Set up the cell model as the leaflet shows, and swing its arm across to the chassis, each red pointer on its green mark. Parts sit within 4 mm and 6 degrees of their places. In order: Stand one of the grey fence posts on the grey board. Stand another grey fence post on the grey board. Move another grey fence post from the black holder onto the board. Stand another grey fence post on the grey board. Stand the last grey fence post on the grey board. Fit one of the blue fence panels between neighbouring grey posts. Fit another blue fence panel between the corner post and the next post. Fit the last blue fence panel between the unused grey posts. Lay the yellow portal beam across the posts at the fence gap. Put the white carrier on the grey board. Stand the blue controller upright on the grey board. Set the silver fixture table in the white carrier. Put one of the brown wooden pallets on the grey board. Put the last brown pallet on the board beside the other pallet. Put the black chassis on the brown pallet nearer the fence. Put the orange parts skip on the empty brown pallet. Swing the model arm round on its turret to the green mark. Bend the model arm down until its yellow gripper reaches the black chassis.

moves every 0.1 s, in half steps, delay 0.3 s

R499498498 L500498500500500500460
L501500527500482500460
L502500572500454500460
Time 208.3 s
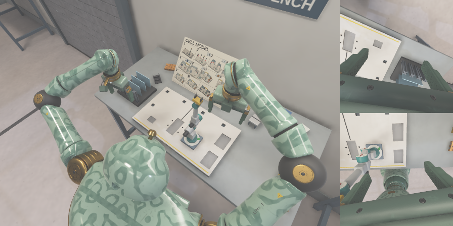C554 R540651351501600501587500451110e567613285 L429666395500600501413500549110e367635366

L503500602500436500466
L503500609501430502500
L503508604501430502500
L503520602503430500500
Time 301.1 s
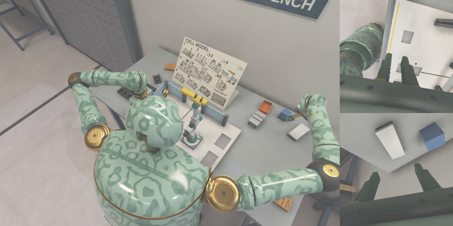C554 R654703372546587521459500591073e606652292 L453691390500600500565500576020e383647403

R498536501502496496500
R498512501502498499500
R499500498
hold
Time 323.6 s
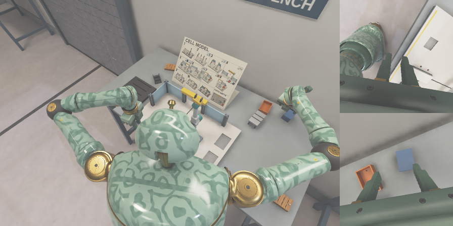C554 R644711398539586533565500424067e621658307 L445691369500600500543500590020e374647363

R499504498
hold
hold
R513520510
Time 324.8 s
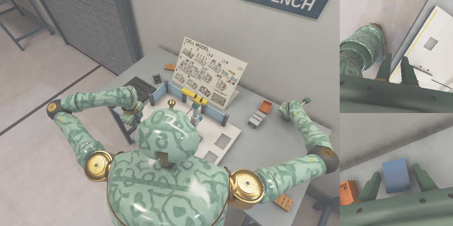C554 R654728401544581539565501424067e620665310 L445691369500600500543500590020e374647363

hold
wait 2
R500474500
R499448498500504500500
R498446491500528500500
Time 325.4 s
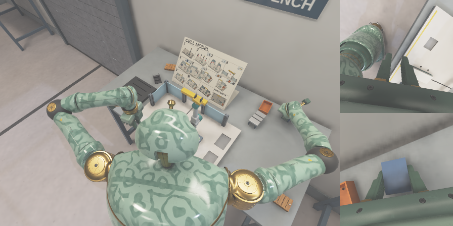C554 R654729401544580540565502424044e620665310 L445691369500600500543500590020e374647363

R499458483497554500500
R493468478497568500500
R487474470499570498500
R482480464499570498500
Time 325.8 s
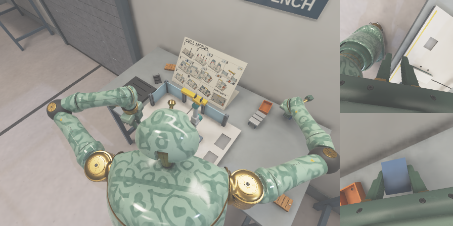C554 R654721400547580536558502418044e620663309 L445691369500600500543500590020e374647363

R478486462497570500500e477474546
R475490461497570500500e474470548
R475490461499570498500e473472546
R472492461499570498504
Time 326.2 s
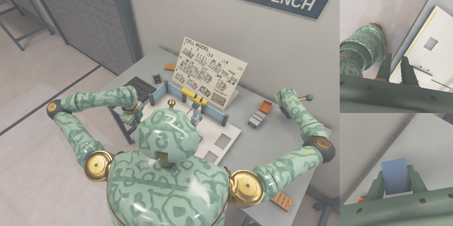C554 R651716394559581507510502400044e617659318 L445691369500600500543500590020e374647363

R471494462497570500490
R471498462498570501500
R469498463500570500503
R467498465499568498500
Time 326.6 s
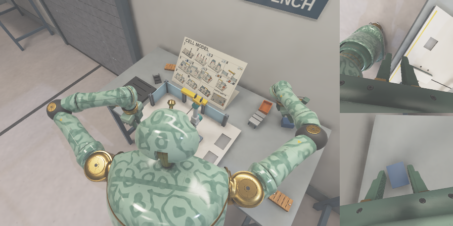C554 R646714386554581477458502409038e612654327 L445691369500600500543500590020e374647363

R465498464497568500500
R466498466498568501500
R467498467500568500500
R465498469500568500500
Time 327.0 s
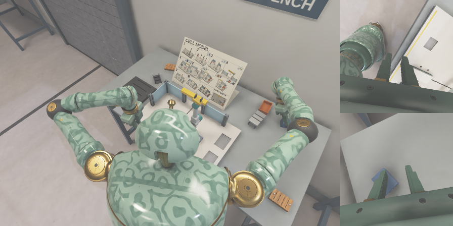C554 R639714378535581452418501443037e607654334 L445691369500600500543500590020e374647363

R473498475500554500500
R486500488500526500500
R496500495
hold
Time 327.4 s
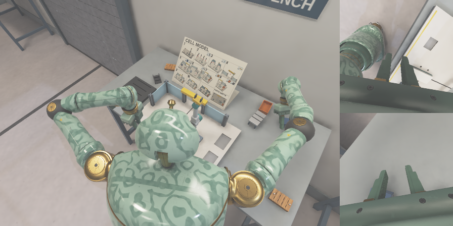C554 R631714370505581441400501492037e607655334 L445691369500600500543500590020e374647363

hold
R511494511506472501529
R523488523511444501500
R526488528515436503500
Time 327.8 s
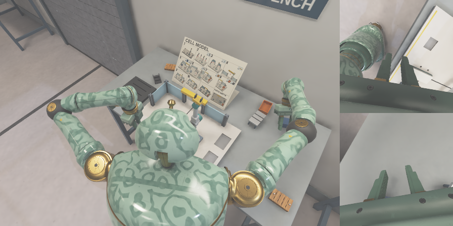C554 R629714369499581441400501504037e607656333 L445691369500600500543500590020e374647363

R529492531515436506500
R529496534513434507500
R525496536513434507500
R524496534512436509500
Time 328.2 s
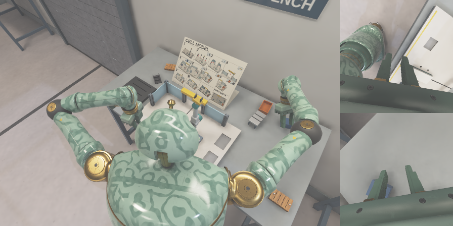C554 R634712374518586452406500465037e609653331 L445691369500600500543500590020e374647363

R523498533510436510500
R521506534509434511500
R519512531507438512500
R512524519506458508500
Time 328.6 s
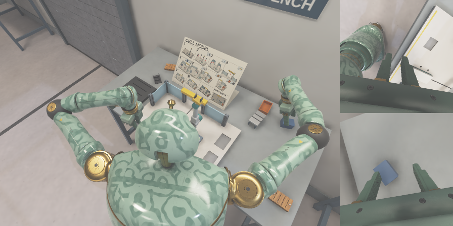C554 R640711382532591472435500424066e612652326 L445691369500600500543500590020e374647363

R505530506504480505500
R500522500
hold
R499500498500500500500
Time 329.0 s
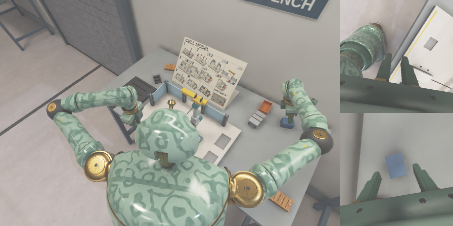C554 R643715388533594489469500405066e615654322 L445691369500600500543500590020e374647363

hold
R503506498502500499500
R515542496504500495500
R525574493504500492500
R519562495502500493500
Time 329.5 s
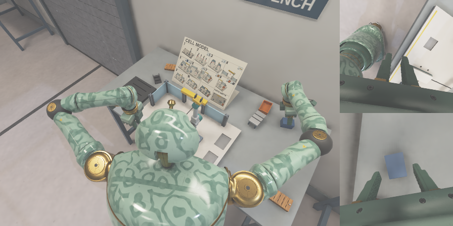C554 R643717388533594490470500404066e615655322 L445691369500600500543500590020e374647363

R506530498502500496466
R499510498
R499504498
hold
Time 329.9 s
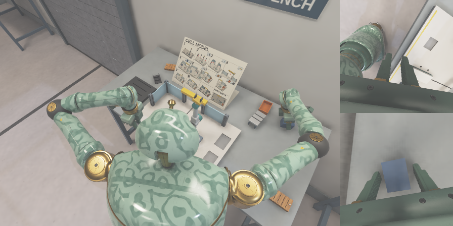C554 R647729387537593491470503405066e615661322 L445691369500600500543500590020e374647363

R500504500
hold
hold
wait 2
R500468500
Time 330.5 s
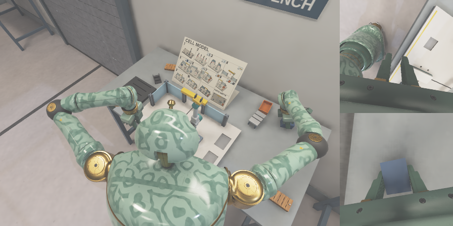C554 R647730387537592492470503405044e615661322 L445691369500600500543500590020e374647363

R500434500
R499422498
R500428497498500501500
R500458497
hold
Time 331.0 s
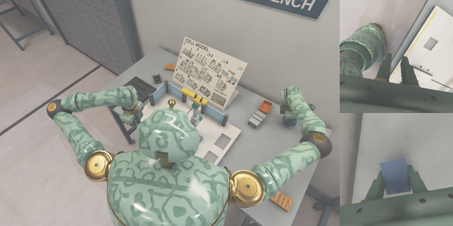C554 R647721387537592492471504404044e616658320 L445691369500600500543500590020e374647363

R500498500
hold
hold
B497504500
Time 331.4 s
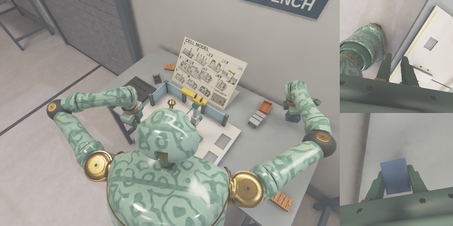C554 R647714387537593492471503404044e616654320 L445691369500600500543500590020e374647363

B492511500
B486519500
B481526500
B477532499
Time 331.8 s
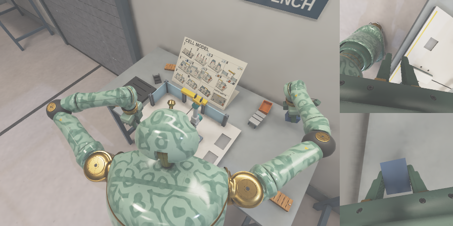C554 R646714387536593491470503404044e615654320 L444691368499600500543500590020e373647362

B473537499
B471541499
B469543499
B468544499
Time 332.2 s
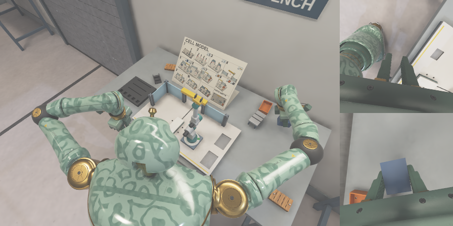C554 R632714380537593491470503405044e603654313 L430691362500600500543500590020e361647357

B468543499
B470541499
B473538500
R500500500 B477532500
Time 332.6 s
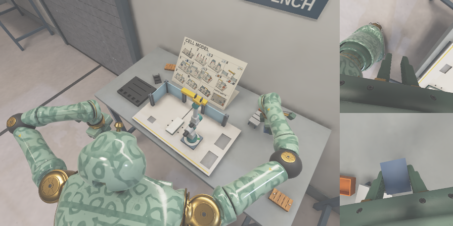C554 R611714369537593491470503405044e582654303 L409691351500600500544500590020e340647347

B481526500
B486519499
B492511499
hold
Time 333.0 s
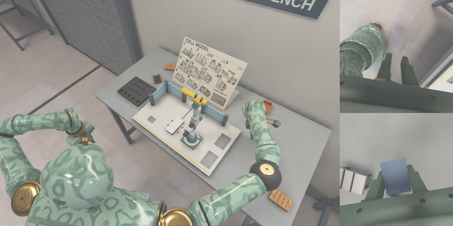C554 R594713360537593491470503405044e564654294 L391691343500600500544500590020e322647338

hold
hold
hold
R504500444500520503500
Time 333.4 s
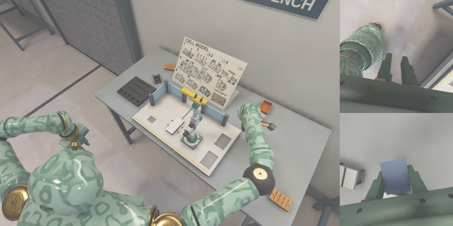C554 R590714358537593491470503405044e558654291 L387691341500600500544500590020e316647336

R513506389498538504500
R514526375499544506500
R509548391498544507500
R506560432496532505500
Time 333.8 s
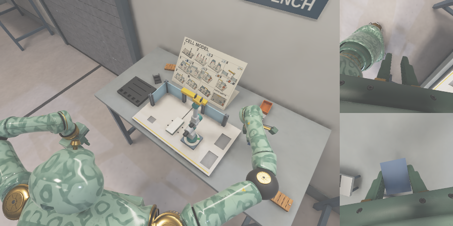C554 R591714350535593487460503408044e559654288 L387692341500600500544500590020e316647336

R501556472500520503500
R498532491
R499510496
R499500498500500500500
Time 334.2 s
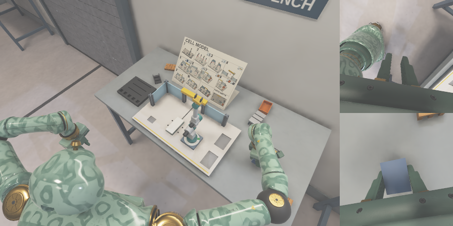C554 R593725331527594478437500422044e564658273 L387691341500600500544500590020e316647336

R500498500
hold
hold
R499502498502498499500
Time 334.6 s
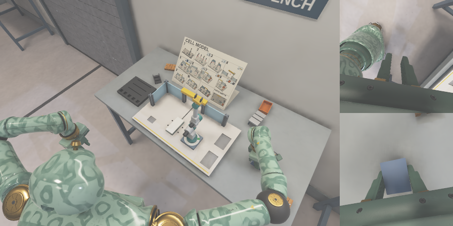C554 R593728331526594478435500424044e564659273 L387691341500600500544500590020e316647336

R500508500503498498500
R500510500503498498500
R500510497
R500510497502500499500
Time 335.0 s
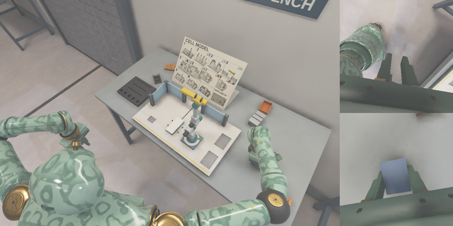C554 R593728331527594479436501423044e564659273 L387691341500600500544500590020e316647336

R499498498500500500500
hold
hold
hold
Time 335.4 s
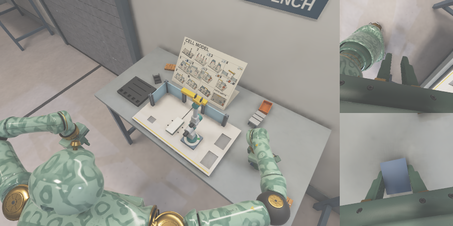C554 R593730331529594480436503423044e564660272 L387691341500600500544500590020e316647336

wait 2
R500500500500500500517
hold
R500498500502500499500
hold
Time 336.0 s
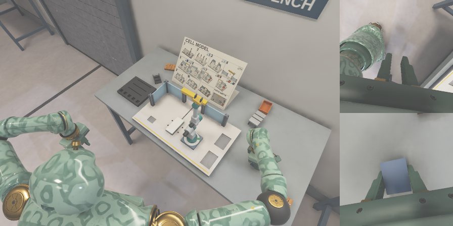C554 R593730331528594480436502423044e564660272 L387691341500600500544500590020e316647336

hold
hold
R499462498
R499430498500504500506
R497444500511526501500
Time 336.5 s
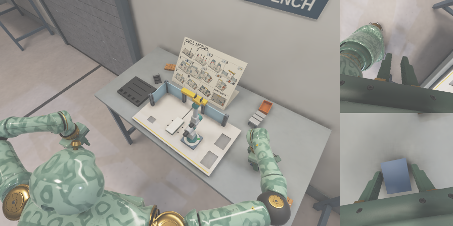C554 R593730331528594480436503423061e564660272 L387691341500600500544500590020e316647336

R498474501522548503500
R500488500524558504500
R498488501522560506500
R500486500523560507500
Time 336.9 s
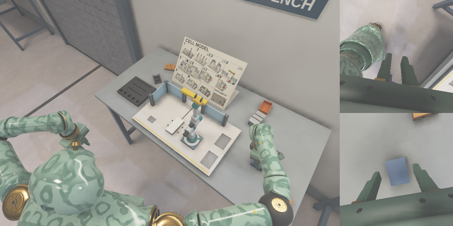C554 R593720331526595482430506429067e565657269 L387691341500600500544500590020e316647336

R500488497522560508500
R502490496519560511500
R503490498517560512500
R503490498515562513500
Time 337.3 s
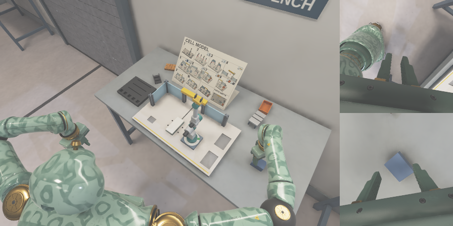C554 R593717331515598490406511469067e565658266 L387691341500600500544500590020e316647336

R505490496514562515500
R506492495512562516500
R505492494511562517500
R505492494509560518500
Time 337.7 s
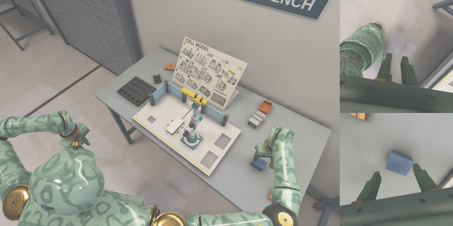C554 R593715330503600500401503516067e566659262 L387691341500600500544500590020e316647336

R506494495508560519500
R506494495504560522500
R505494494503560523500
R505496494501560524500
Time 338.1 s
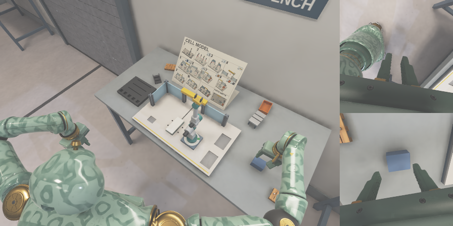C554 R595713329492599509420488559067e566659259 L387691341500600500544500590020e316647336

R508496494500558526500
R506494495498558527500
R506494495496558528500
R507496492495556529500
